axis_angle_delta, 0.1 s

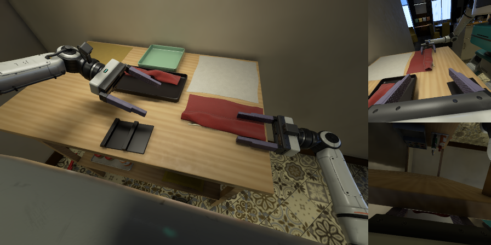R 455 -104 16, -1 100 0, -100 -1 0, 94. L 452 216 80, 1 -91 -41, -100 -1 -1, 126. Base. Head 14 54. Camera 141 18 423, 56 14 -81, 25 -97 0

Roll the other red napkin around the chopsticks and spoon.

right position: 0.0 0.3 -0.1; rotation: -0.74 0.08 -0.67 0.1
left position: 0.0 0.0 0.0
base: 0.0 0.0 0.0
